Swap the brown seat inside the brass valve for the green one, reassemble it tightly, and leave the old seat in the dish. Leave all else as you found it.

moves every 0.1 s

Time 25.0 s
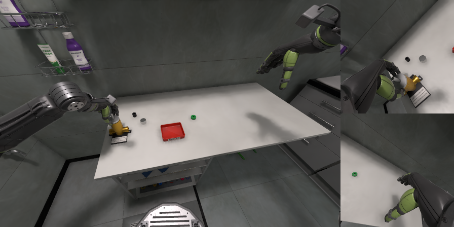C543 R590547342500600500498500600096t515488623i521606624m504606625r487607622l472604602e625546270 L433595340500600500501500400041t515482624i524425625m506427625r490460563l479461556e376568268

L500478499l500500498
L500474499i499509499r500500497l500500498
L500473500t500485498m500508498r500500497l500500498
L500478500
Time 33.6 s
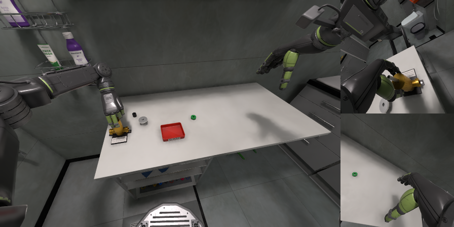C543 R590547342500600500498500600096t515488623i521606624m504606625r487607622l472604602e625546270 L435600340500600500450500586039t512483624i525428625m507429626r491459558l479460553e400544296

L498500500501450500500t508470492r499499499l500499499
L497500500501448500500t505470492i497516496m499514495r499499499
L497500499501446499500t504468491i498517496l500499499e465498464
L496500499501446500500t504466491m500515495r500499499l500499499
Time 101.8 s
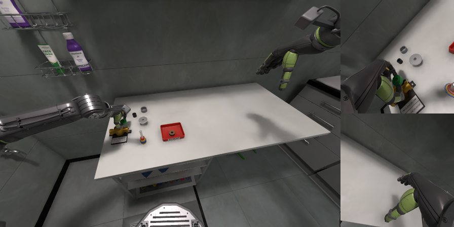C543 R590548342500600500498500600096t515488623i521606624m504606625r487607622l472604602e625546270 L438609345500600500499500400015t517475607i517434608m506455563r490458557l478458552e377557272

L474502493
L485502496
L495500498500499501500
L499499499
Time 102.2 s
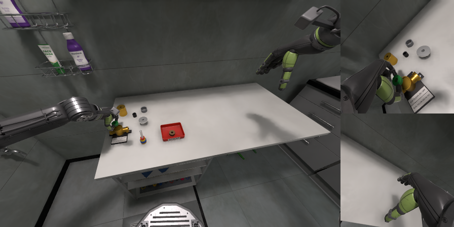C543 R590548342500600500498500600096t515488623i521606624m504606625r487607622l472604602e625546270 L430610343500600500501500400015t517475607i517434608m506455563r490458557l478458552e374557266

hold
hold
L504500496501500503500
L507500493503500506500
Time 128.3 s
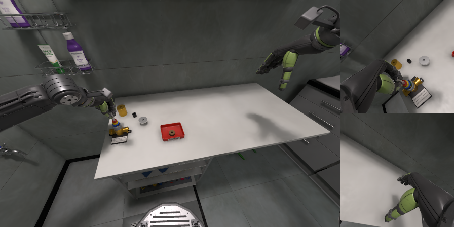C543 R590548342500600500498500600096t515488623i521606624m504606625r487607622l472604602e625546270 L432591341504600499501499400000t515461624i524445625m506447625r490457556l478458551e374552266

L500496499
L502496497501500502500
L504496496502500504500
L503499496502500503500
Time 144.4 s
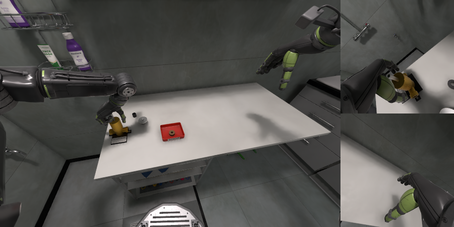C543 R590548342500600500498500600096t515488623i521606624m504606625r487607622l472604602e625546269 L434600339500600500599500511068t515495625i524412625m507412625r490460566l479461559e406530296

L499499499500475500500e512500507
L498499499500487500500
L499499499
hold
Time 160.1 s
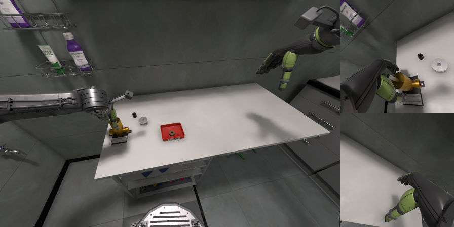C543 R590548342500600500498500600096t515488623i521606624m504606625r487607622l472604602e625546270 L433601340501600500563500422068t515495624i524412625m506412625r490459566l479461559e384536278

L500499499500451500500e535491535
L500500498500463501500
L500499498500475501500
L500499499499487500500
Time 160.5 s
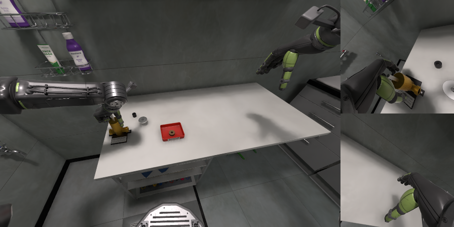C543 R590548342500600500498500600096t515488623i521606624m504606625r487607622l472604602e625546269 L434601339500600501592501461068t515495624i524412625m506412625r490459566l479461559e395534289

L499499499
hold
hold
L499500499500503500500t500495500i500505500m500505500
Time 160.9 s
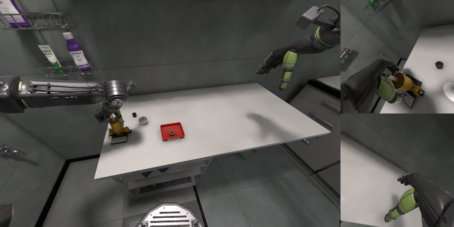C543 R590548342500600500498500600096t515488623i521606624m504606625r487607622l472604602e625546270 L434601340500600500593500462068t515495624i524412625m506412625r490459566l479461559e396534290

L499500500500505500500t500487500i500512500m500512500
Li500512500m500512500
L500499499t500489500i500512500m500512500
Lt500490500i500510500m500511500
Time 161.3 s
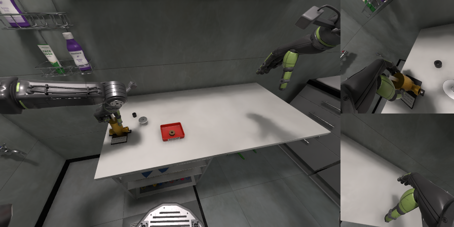C543 R590548342500600500498500600096t515488623i521606624m504606625r487607622l472604602e625546270 L434601340500600500591500459043t515483625i524425626m506425625r490459566l479461559e395534289

L500499499500502500500t500503500i499500500m500501500
L500499499500509500500t500498499i499502499m500501499
L500499499500518499500t500495499i499503499r500500497l501500498
L499499499500532499500m500503499e479501479
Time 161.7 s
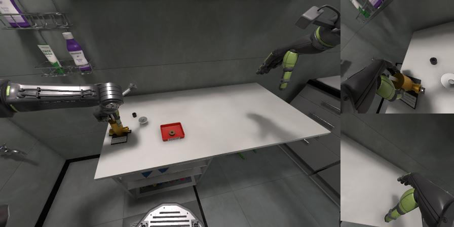C543 R590548342500600500498500600096t515488623i521606624m504606625r487607622l472604602e625546269 L434601340500600500585500447043t515483624i524424625m506425625r490459565l479461559e392534287

L499499499500545500500t500494499i500506499m500504499r500500497l501500497
L500499499500552500500r500500497l500500497
L500499499500554500500e468512459
L500499499500551500500r500500497l500499498
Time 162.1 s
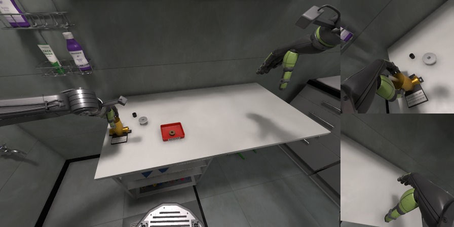C543 R590547342500600500498500600096t515488623i521606624m504606625r487607622l472604602e625546270 L434601340499600500516500401042t515482624i524425625m506426625r490460561l479461555e379538272

L500500499500546499500r500499498l500499498
L500499499500542499500
L501499499500539499500
L501500499499538500500t497495500r499499499l500499499
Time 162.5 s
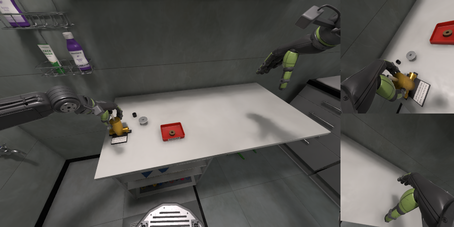C543 R590547342500600500498500600096t515488623i521606624m504606625r487607622l472604602e625546270 L434601340500600500456500410042t518483624i524425625m506427625r490459559l479460553e373542262

L501500498499537500500
L502500498500537499500t494495500e501514507
L503500497499538499500e503521513
L503500496499535500500
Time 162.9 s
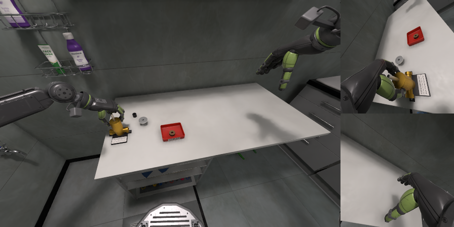C543 R590548342500600500498500600096t515488623i521606624m504606625r487607622l472604602e625546269 L433601341500600501416500446041t516482625i524424625m505428625r490458558l478459553e374548265

L503500496499527500500
L503500495499517500500
L502500495499509500500t496494499m501499501
hold
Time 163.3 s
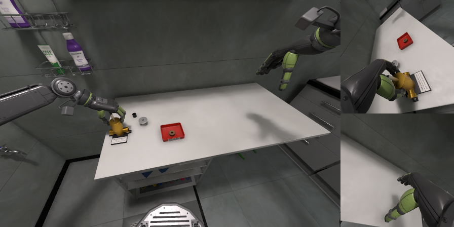C543 R590548342500600500498500600096t515488623i521606624m504606625r487607622l472604602e625546269 L434601341500600501407500464042t516483625i524425625m506428625r490458558l478459553e375550268

L501500497
Lt497494499m501502500
Lt497490498i500507499m501504499
Lt499476495i499513498m501510497r500500501l500500501
L500500497499501500500t501462487i498520495m500517493r501500500
L500500497499506500500t502457484i498523494m500519492r500499499l500500499
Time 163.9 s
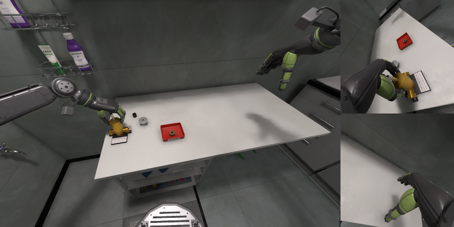C543 R590548342500600500498500600096t515488623i521606624m504606625r487607622l472604602e625546269 L434601341500600501406501466039t516481624i524426625m506428625r490458559l478459554e375550269

L501500497499514500500t502456483i497524493m500521492r500499498l500499498
L501500497499522501500i497525493
L502500496498528501500r500500498
L502500495498526500500t497458484m500519493
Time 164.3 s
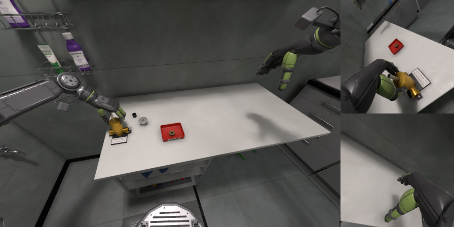C543 R590548342500600500498500600096t515488623i521606624m504606625r487607622l472604602e625546269 L434601341500600501400500496037t524481624i522425625m505431625r490457556l478458552e379551274

L502500493498520500500t492459484m501517493
L501500492498512501500t488460485i500525493m501515494l501500499
Lt485461486i500524494m502513495
Lt483462486
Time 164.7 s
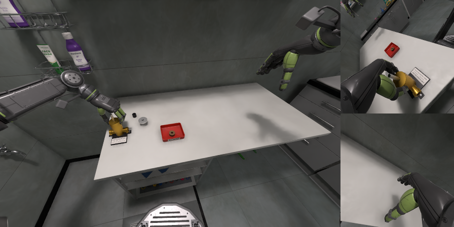C543 R590548341500600500498500600096t515488623i521606624m504606625r487607622l472604602e625546268 L434601341500600502400500506036t527480624i521425625m504432625r490457556l478458551e381552277

Lt482463486i500523494m502512495
L501500492498505501500t488470491i500518496m501509496
L501500492498507501500t494490499i501506499m501503499
L501499493498508501500t500501500i500499500m500499500
L500499493498507501500t500503500i501497500m501497500
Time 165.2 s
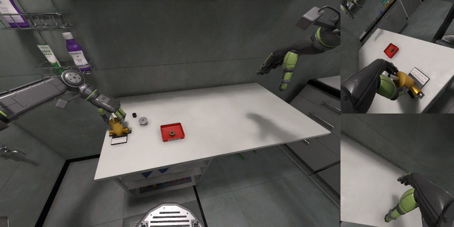C543 R590548341500600500498500600096t515488623i521606624m504606625r487607622l472604602e625546268 L434601341500600502400500510038t528481624i521424625m503432625r490457556l478458551e381552278

L500498493498506500500t499505500i501495500m501494500
L501493493t493516500i502484500m501479500r500500503l500501503
L500488497499501501500t491518500i502483500m502473499r500501504
L500486500500496501500t491512500i502490500m503479499r500502507l501502506
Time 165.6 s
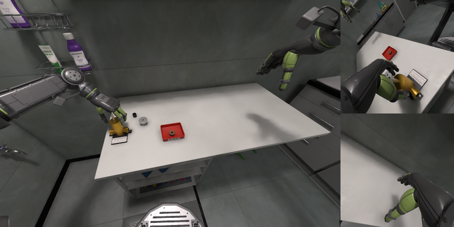C543 R590548342500600500498500600096t515488623i521606624m504606625r487607622l472604602e625546269 L434599340500600500401500514069t522495625i522409626m504412625r490458558l478459553e382551279

L500486501500491500500t494504500i501499500m503494500r500501504l500501503e497491495
L502479501500484500500m501503501r500500504
L506471502500477500500t498499500r500500502l500500502
L511470506500472500500m500502500r500500502
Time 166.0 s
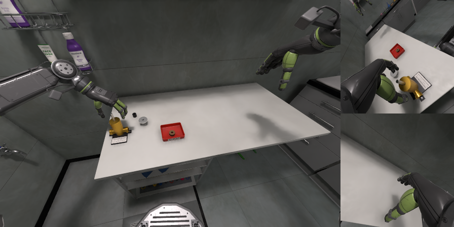C543 R590548342500600500498500600096t515488623i521606624m504606625r487607622l472604602e625546269 L435590341500600500400500491077t516499624i523408626m506407625r490459564l478460556e380547275

L517475511500470500500r500500502
L522485515501470500500l500500502e503487501
L525495517501469500500r500501501e506487505
L524508515501469499500r500501501e507490507
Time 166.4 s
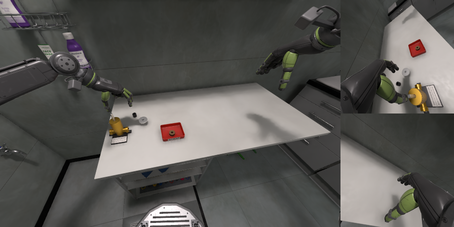C543 R590548342500600500498500600096t515488623i521606624m504606625r487607622l472604602e625546270 L444583348499600500415499447076t516499624i523408626m506408625r490459566l478460559e381541276

L522519513501469499500e509490509
L518527511500469500500
L516532510500469500500
L515534509501469499500
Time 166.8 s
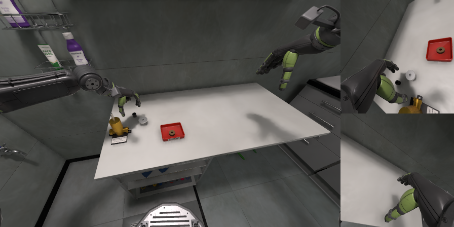C543 R590548342500600500498500600096t515488623i521606624m504606625r487607622l472604602e625546270 L452592353499600499443499418076t516499624i523408626m506408625r490460566l478460559e386538281

L515534508501469499500
L513532508501471500500
L512528508501474500500
L509520506500480500500
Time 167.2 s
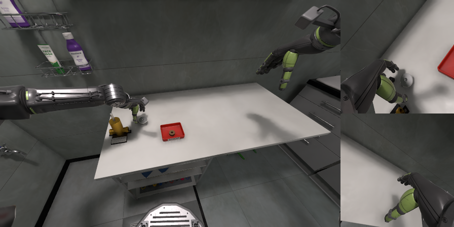C543 R590548342500600500498500600096t515488623i521606624m504606625r487607622l472604602e625546269 L459608357500600500489500401076t516499624i523408626m506408625r490460566l478460559e395541291

L505513503500487500500
L502506501501494500500
hold
hold
